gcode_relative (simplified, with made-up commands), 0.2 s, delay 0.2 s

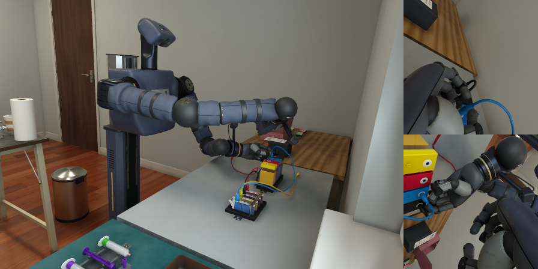R 590 115 239, 2 97 -23, -85 -10 -51, 6, tips 18 32 107, 18 63 108, 6 44 75, -10 40 66, -21 39 59. L 595 151 126, 99 5 -12, 6 -99 8, 8, tips 17 -31 107, 18 -64 108, 7 -44 73, -10 -41 64, -21 -39 59. Base. Camera 858 -922 469, -48 84 -25, 86 51 6

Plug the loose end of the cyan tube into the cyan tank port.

T1 G91 G1 X0.0 Y0.0 Z0.0 A0.0 B0.0 C0.0 S6.7
T2 G91 G1 X-15.1 Y2.7 Z7.6 A3.2 B4.3 C-2.1 S7.1
T2 M100 (index) 0.1 2.5 -0.1
